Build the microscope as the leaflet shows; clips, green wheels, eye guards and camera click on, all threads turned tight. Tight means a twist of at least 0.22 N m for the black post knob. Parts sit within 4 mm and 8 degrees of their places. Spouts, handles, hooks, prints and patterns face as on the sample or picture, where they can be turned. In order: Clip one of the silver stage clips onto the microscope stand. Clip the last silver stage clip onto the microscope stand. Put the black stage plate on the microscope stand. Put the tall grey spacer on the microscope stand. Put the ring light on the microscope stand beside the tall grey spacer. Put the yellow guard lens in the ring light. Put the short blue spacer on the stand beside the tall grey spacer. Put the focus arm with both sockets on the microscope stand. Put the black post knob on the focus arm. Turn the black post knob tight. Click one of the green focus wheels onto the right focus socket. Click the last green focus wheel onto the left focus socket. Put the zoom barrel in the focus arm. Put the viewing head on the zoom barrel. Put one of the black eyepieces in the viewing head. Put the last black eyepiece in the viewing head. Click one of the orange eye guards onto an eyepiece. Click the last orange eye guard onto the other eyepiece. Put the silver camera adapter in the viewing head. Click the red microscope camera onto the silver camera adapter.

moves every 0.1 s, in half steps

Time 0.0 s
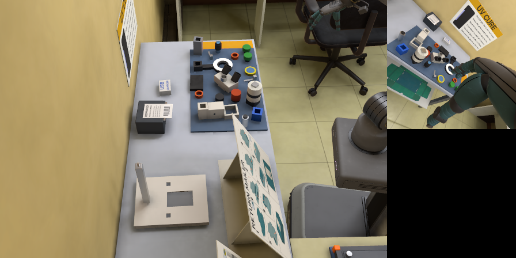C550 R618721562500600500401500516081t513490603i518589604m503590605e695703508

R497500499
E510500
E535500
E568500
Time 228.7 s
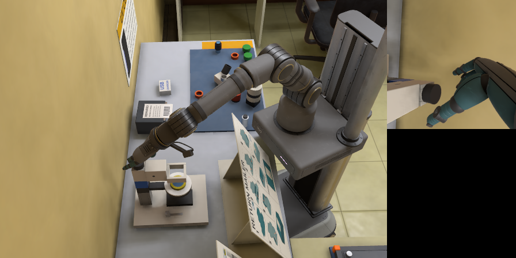C550 R455733421468585541421500439060t513490604i513589604m505537565e553679464

hold
R495496512500502500500t500505501i500495501m500500499
R490492530500504500500t500511501i500489501
R482490559500510500500t500515501i500488501
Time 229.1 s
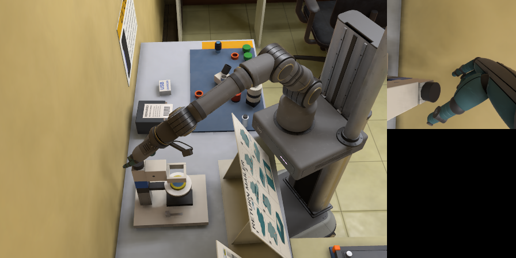C550 R455733422469585542420500440057t513492604i513586605m505536563e553679464

R475494586500514500500i500490500
R475504609500518500500t500505500i500498500
R479514621500518500500t501520498i501481499m500500498
R485522627500518500500t500503500i500499500m500500499
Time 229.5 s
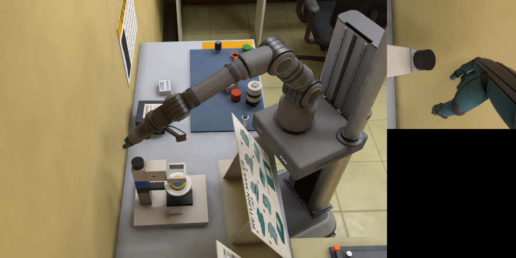C550 R451733441473585544415500448035t513507605i513572606m505536562e554676469

R492524629502520499500t501517498i501484498m500500498
R496526630502520499500t499492500i499507499m500500501
R499526627502520499500
R499528627501520502500i499509500
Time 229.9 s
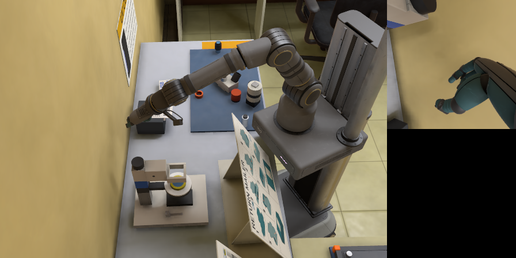C550 R450737464478585548409500459029t513511604i513568605m505536562e555674475

R499528627501520502500
R497528628502520499500
R498526630502520499500
R500528629502520499500
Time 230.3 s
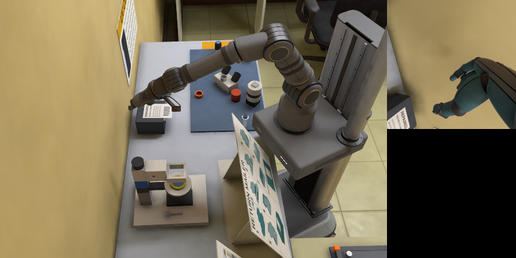C550 R450742487484585551405500470036t513506604i513572605m505536562e554673479

R502528629500520500500
R506528627500520500500
R511528626502520499500
R520528626502520499500
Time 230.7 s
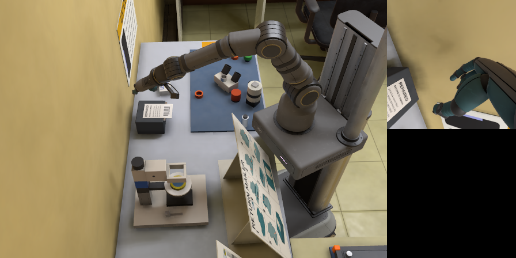C550 R451748510491584553402500482036t513506604i513572605m505536562e551674483

R527528623502520499500
R535528621501520502500
R543528619502522501500
R550530615502522499500
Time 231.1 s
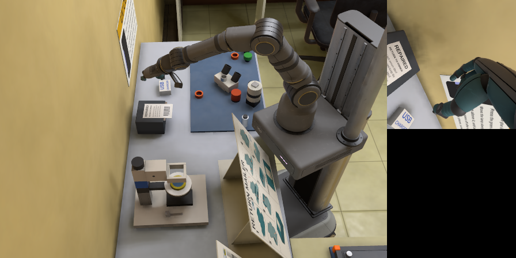C550 R456752529496584554400500493036t513506604i513572605m505536562e550675488

R555528613502520499500
R561528611500520500500
R565528608500520500500
R570528605502522499500
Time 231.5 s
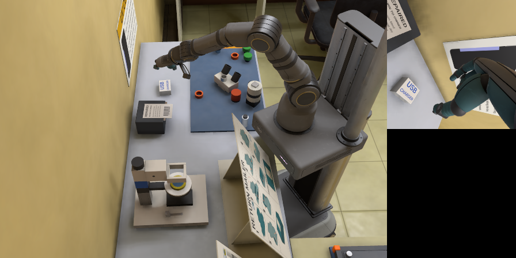C550 R468758552504584554400500508036t513506604i513572605m505536562e549675492

R575530601502522499500
R580528598502522499500
R585530594502520499500
R588530589502520499500
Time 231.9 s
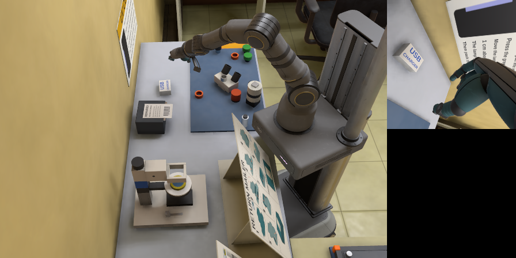C550 R480763568511583554402500520036t513506604i513572605m505536562e547677497

R591530586502522499500
R594528581500522500500
R599528578500522500500
R602530573502522499500
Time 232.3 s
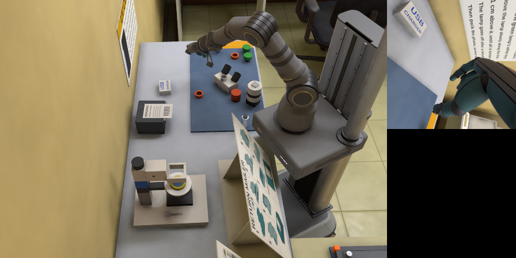C550 R500769585519583552406500534036t513506604i513572605m505536562e547678502

R605530568502522499500
R607530561501522498500
R610530558501522498500
R614530555502522499500e493520533
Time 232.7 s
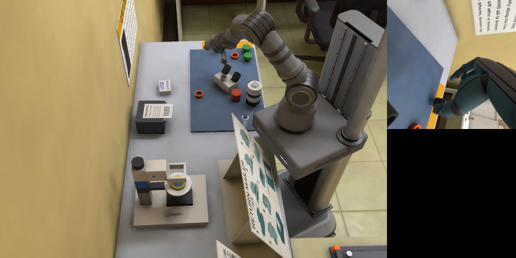C550 R519774597526583550411500546036t513506604i513572605m505536562e546681508

R616530550502522499500e494522537
R614528542500520500500e497520538
R612528534500520500500e499520540
R600528528500518500500
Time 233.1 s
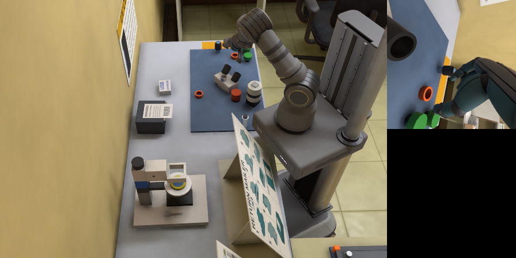C550 R538779604532582547417500556036t513506604i513572605m505536562e545684515

R583528522501516498500
R559526516501512498500
R536526510
R514520506
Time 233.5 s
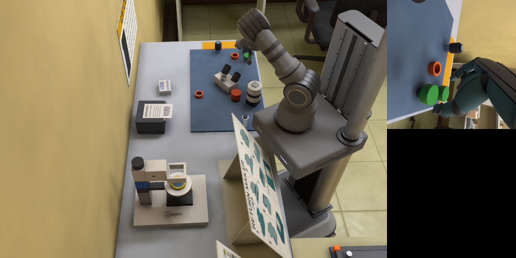C550 R553785609537582544423500564036t513506604i513572605m505536562e544689520

R505512503500500500500
hold
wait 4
R497498497
hold
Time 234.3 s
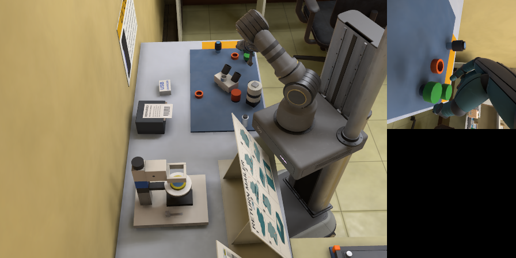C550 R554787609537582544423500564036t513506604i513572605m505536562e544690521

hold
hold
R503510503
R506520507
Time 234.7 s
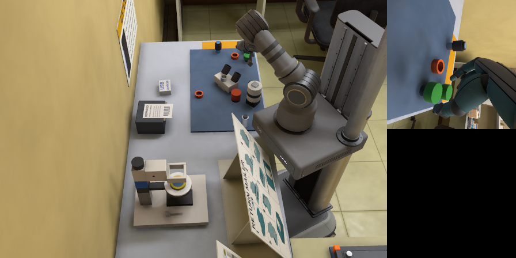C550 R554787609537582544423500564036t513506604i513572605m505536562e543690521

R507530510
R507532509
R506528507
R506520505
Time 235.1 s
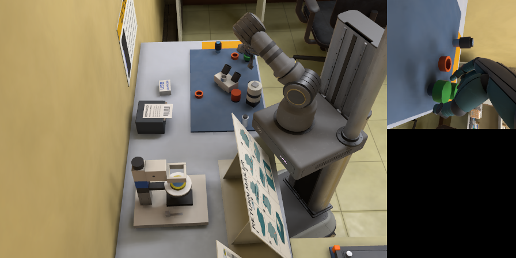C550 R555793611537582544423500564036t513506604i513572605m505536562e542695525

R503510503
hold
hold
Rt500504500i500496500
Rt500506500i500494500
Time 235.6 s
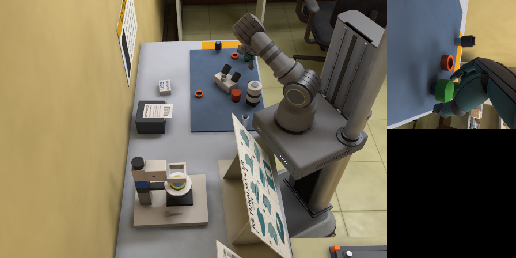C550 R556794611537582544423500564033t513508604i513570605m505536562e541696526

Rt500506500
Rt500505500i500495500
Rt500504500i500495500
Rt500504500i500495500
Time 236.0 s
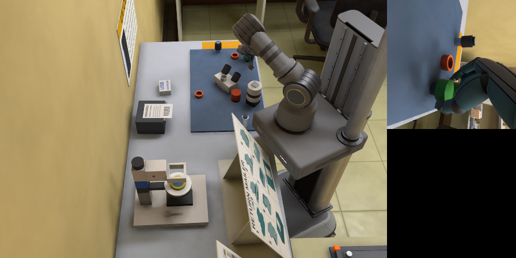C550 R555794611537582544423500564024t513514604i513564605m505536562e541696526

Rt500504500i500496500
Rt500501500i500499500
Rt501507499i501493499m500500499
Rt501513498i502487498m500500497
Rt501517496i502483496
Rm500500497
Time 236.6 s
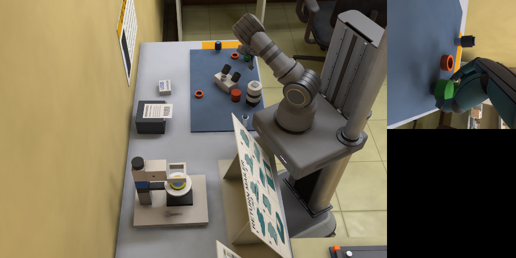C550 R555794611537582544423500564022t513515604i513562605m505537561e541696526

Rt501518496i501483496m500500497
hold
Ri502482496m500500497
hold
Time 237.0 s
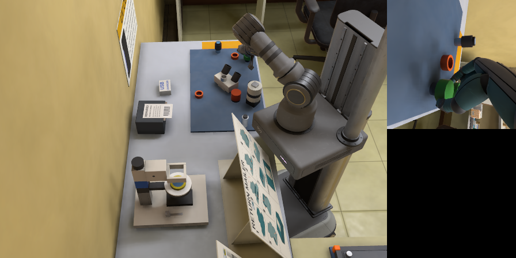C550 R555794611537582544423500564021t513516604i512561605m505537557e541696526

R499496498
R499482498m500500498
R498464499
R490452495499498502500
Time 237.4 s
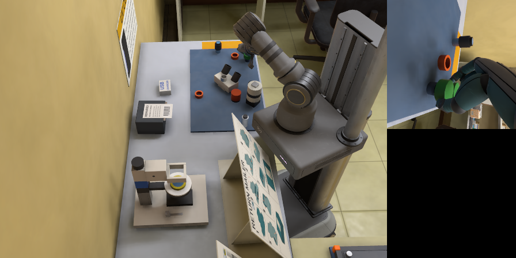C550 R555791611536582544423500564021t513516604i513561605m505537555e543694525

R479446485497496505500m500501498
R458444469493490510500
R434442452490486515500
R418440438487482520500
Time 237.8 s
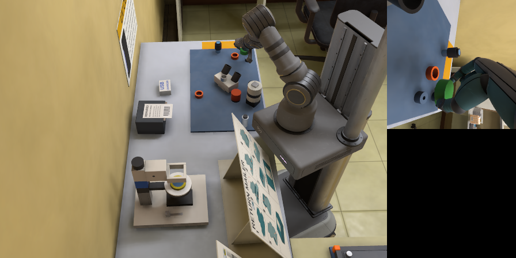C550 R549782607530585543420498560021t513516604i513561605m505538553e549683520

R412442432486480523500
R411444428484478523500
R410448426482478524500
R409454422479478523500
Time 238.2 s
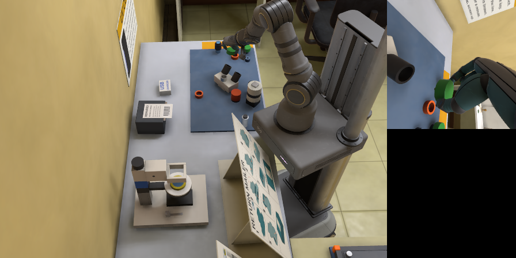C550 R534773596514591538414492551021t513516604i513561605m505538553e561673513

R408462418479478523500
R407472415479478523500
R408478412479478523500
R408484412479478523500
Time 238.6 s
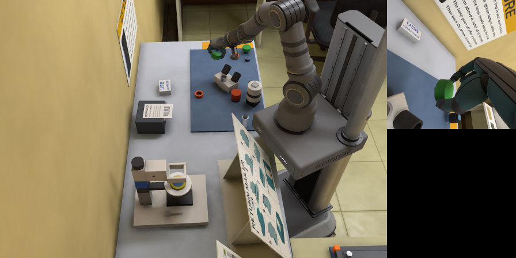C550 R515766579494596526409484539021t513516604i513561605m505538553e567669508

R410486411479478521500
R413488407477476521500
R416488403476476519500
R420490402476478519500
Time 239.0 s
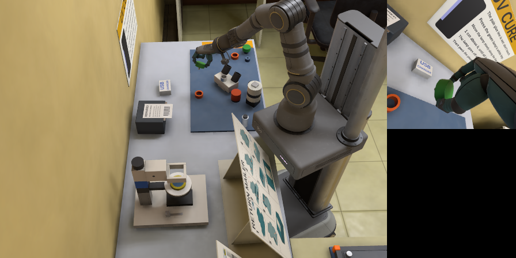C550 R499764562479597511407477529021t513516604i513561605m505538553e566669506

R423490399478478517500
R426490396478478517500
R432488393476478517500
R437488391475480515500
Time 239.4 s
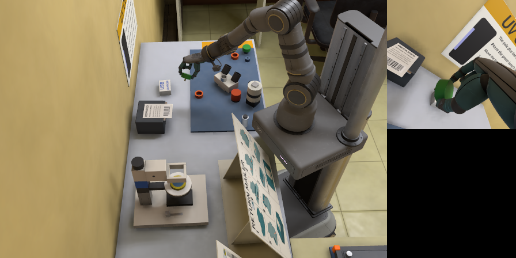C550 R487762545470595496406472521021t513516604i513561605m505538553e564669505

R441488390475480515500
R446490386475480514500
R450490383475478514500
R457490381475478514500t503518496
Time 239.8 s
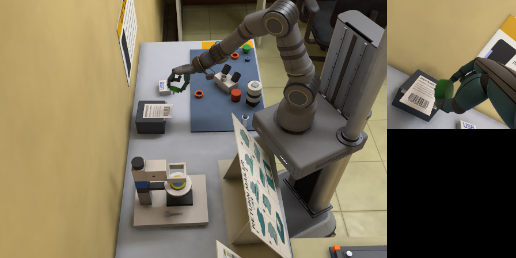C550 R477760525463590477407466514021t513516604i513561605m505538553e561670503

R461490380475478514500
R469490378474480512500
R473490377474480512500
R477490376474478510500
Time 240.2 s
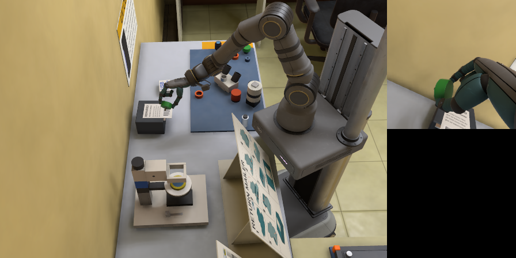C550 R469758499461581457409460507022t514516604i513561605m505538553e557671501

R479490377474478510500
R481490376472478510500
R482490374471478508500
R482490374471478508500
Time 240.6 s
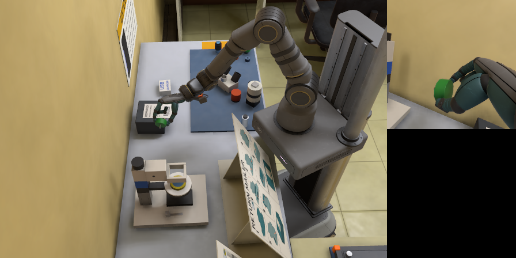C550 R466755476464570438411455502022t514516604i513561605m505538553e552674499

R485490375471478506500
R486490379473480506500
R490490386473480506500
R493492402476484505500
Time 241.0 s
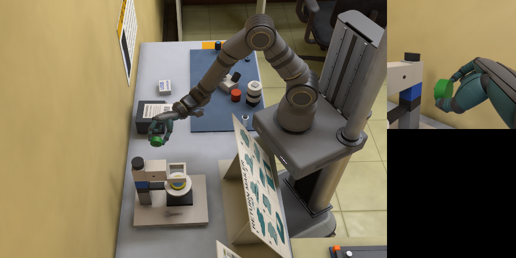C550 R464753454470557423412452498022t514516604i513561605m505538553e545678497

R496494420480486504500t501518496
R498496442
R501498460
R500498479
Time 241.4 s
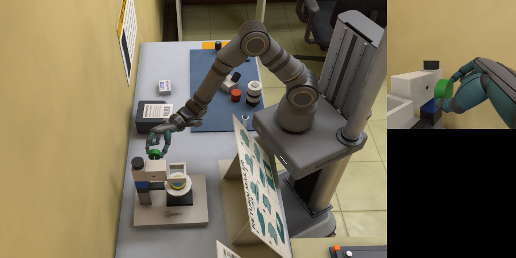C550 R463752441475549417413450497022t514516604i513561605m505538553e541681495

R500500492
hold
R500500500
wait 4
R501500502
hold
Rt500518496
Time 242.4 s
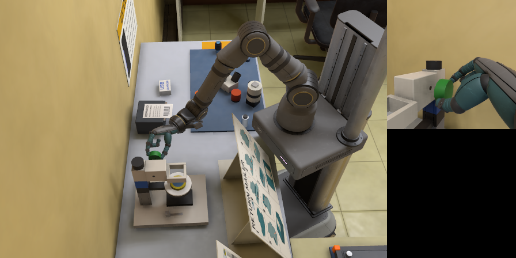C550 R464752440474549417413450497022t514516604i513561605m505538553e541681494

hold
hold
R499500498
R498500494
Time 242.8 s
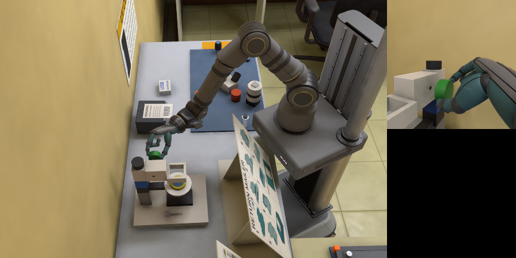C550 R464752440474549417413450497021t512516604i513561605m505538553e541681494

R497500490
R497500490500502500500
R499500490
R499500490
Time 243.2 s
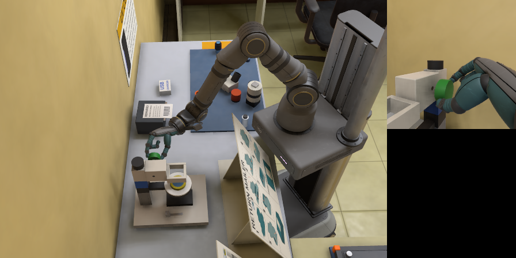C550 R463753439474549417413450498021t512516604i513561605m505538553e541682493

R501498487
R499498488
R501498487
R501500487
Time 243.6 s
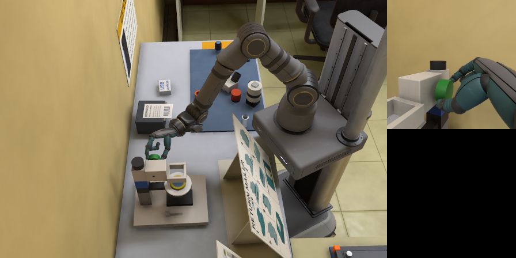C550 R463753437474549417413450498021t512516604i513561605m505538553e541682493

R499500488
R499500490
R500500492
hold
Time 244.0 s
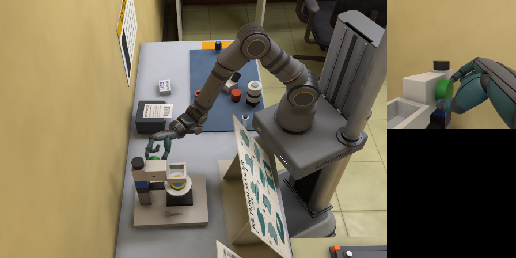C550 R463753435474549417413450498021t512516604i513561605m505538553e541682492

hold
Rt503518496
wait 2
Rt501509499i501491498
Rt499500500i500500501
Rt500499500i500501500
Rt500499500i500502500
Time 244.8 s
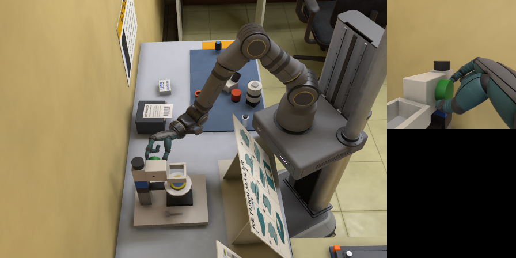C550 R464752434474549417413450498024t512514604i513563606m505538553e541682492

Rt500498500i500502500
Rt500498500i500503500
Rt500493500i500507500m500499504
Rt501495500m500499506
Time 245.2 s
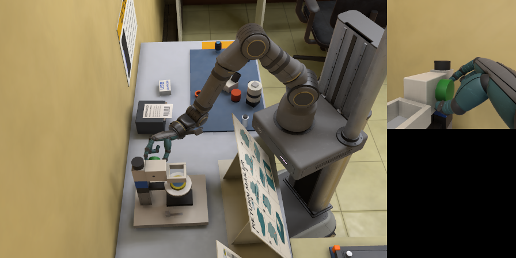C550 R463753434474549417413450498030t512510604i513567606m505537555e541682492

Rt501497500m500498506
Rm500500505
Rm500500504
hold
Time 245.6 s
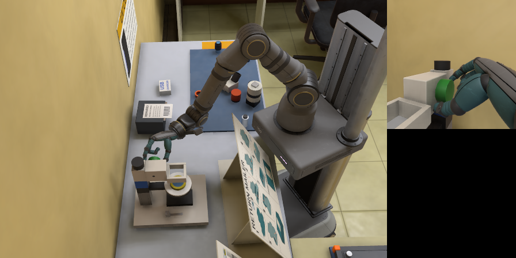C550 R463753434474549417413450498033t513508604i513570606m505536561e541682492

hold
R504490515
R507484531
R509482554500504500500
R507490569501508498500t500498500i500502500
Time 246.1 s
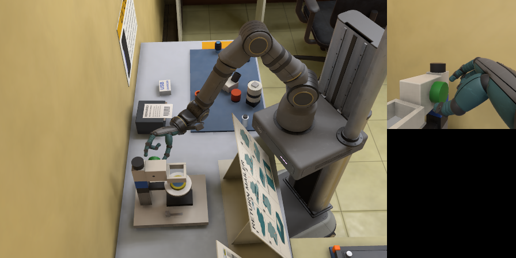C550 R465751439473549417413450498033t513508604i513570606m505536562e543680493

R503500591503514495500
R502510610502518493500
R504516624502520491500m500500501
R508518629504522491500
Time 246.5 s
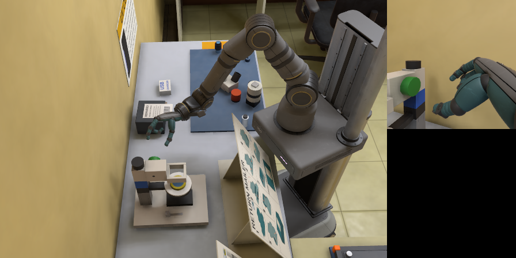C550 R465752457467551421412453507035t513506604i513572606m505536562e547677498

R510518628504522491500
R512518628504522491500
R514518629501522489500
R518518628501522489500
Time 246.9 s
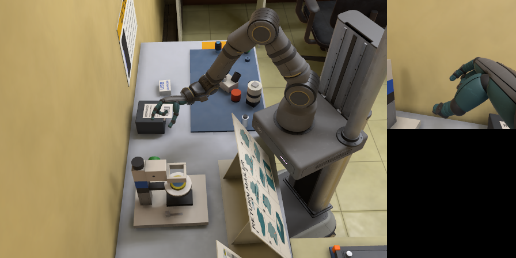C550 R467755478460555426411458517036t513506604i513572606m505536563e550676503

R522518627501522489500
R528518625502522491500
R532518624502522491500
R535518623502522491500
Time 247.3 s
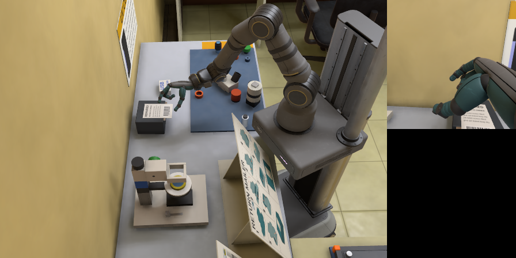C550 R472758504453558433412464530036t513506604i513572606m505536563e552676509

R539516622499522490500
R544516623499522490500
R547516620499520490500
R551518619500520492500
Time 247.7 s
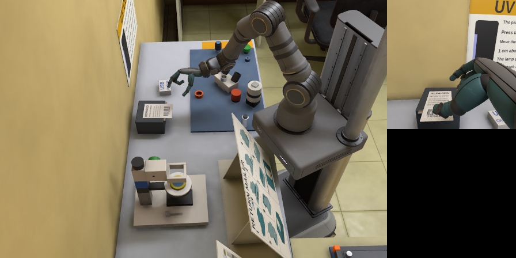C550 R478761524449560439414468541036t513506604i513572606m505536563e554677514

R553518618500520492500
R555516617498522492500
R558518614497522490500
R560516614497522490500
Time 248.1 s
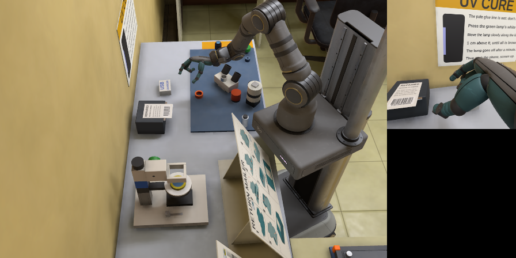C550 R489765548444563446420474553036t513506604i513572606m505536563e555680521

R563516611497522490500
R565516610498520492500
R569516609498520492500
R571516609495522491500
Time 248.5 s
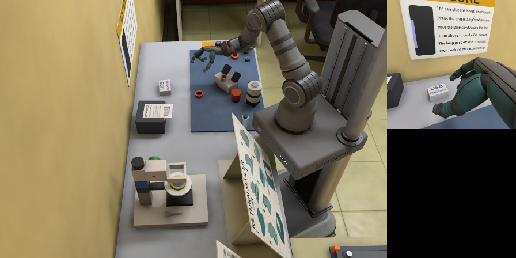C550 R499768566441564451425478562036t513506604i513572606m505536563e557684528

R574514606495522491500
R576512603495522491500
R579514600496522493500
R582516597496522493500
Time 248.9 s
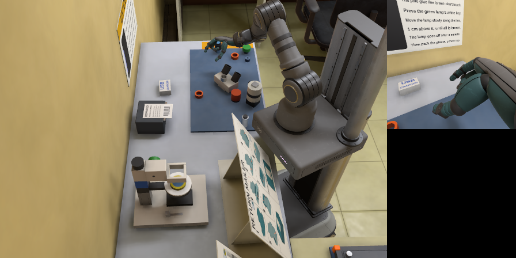C550 R515771588438566458434485574036t513506604i513572606m505536563e560689535

R587522593496522493500
R589524591496522493500
R591526586494522493500
R593526584494522493500
